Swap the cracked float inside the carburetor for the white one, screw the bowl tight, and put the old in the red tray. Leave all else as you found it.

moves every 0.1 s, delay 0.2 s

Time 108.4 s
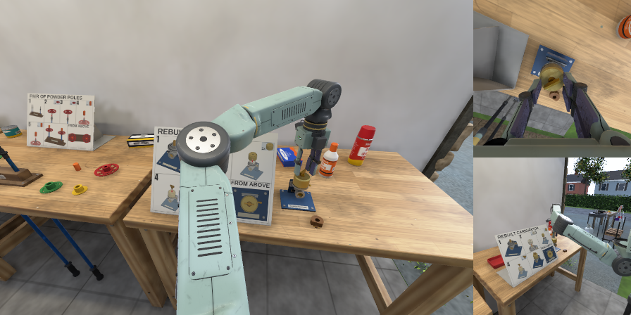C532 R555589376500600500590500544039e483543324 E504532

R500501500500445500500
R500499500500444500500
R500499500500445500500e501492496
R500500500500447500500
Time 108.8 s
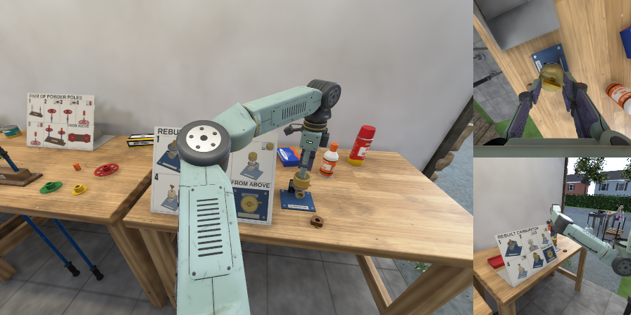C532 R555589376500600500528500596039e483540323 E504532

R500500500500468500500
R500500500500489500500
hold
R500500500500500500473
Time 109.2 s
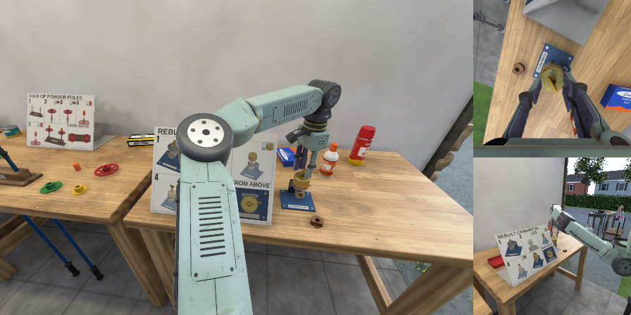C532 R555589376500600500468500595039e483538322 E504532

hold
hold
hold
hold
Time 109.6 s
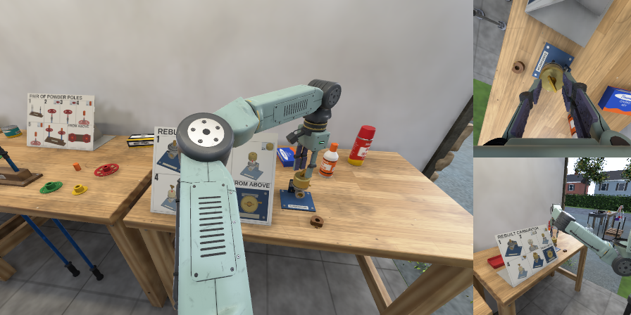C532 R555589376500600500468500595032e483538322 E504532

hold
R500500499500504500488
R500500499500523500500
R500500499500544500500
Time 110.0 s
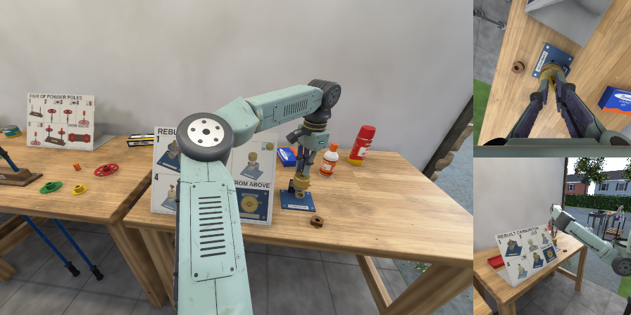C532 R555589376500600500468500595012e483538322 E504532

R500500499499554500500
R500500500500556500500
R500500500500555500500
R500500500500555500500
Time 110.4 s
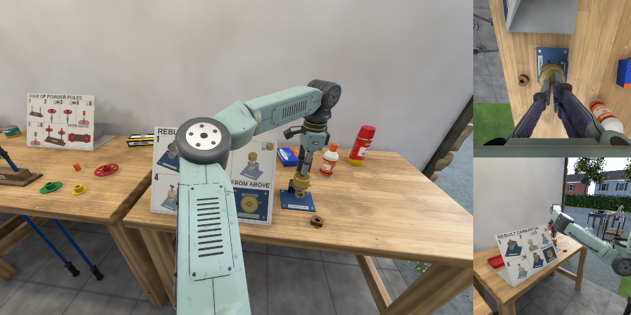C532 R555589376500600500531500595003e482542324 E504532

R500500500500556500500
R500500500500556500500
R500500500500556500500
R500500500500556500500
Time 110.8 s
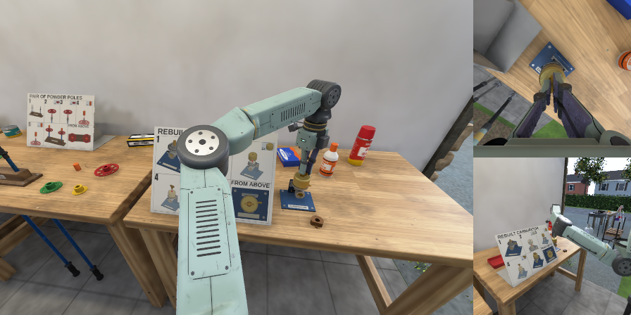C532 R555589376500600500591500542003e482547326 E504532

R500500500500555500500
R500500500500555500500
R501500500500555500500
R501500500500555500500
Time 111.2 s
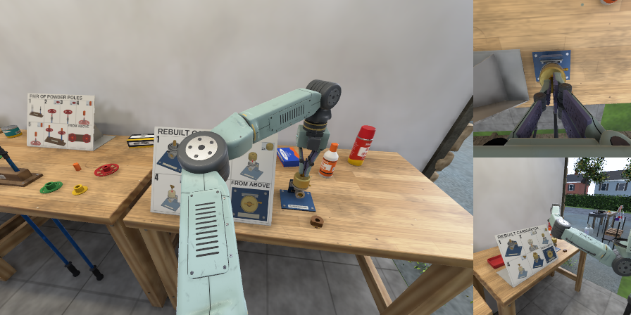C532 R555589376500600500592500461003e482550327 E504532

R501500500500555500500
R501500500500555500500
R501500500499555500500e502502501
R501500500499556500500e501498499
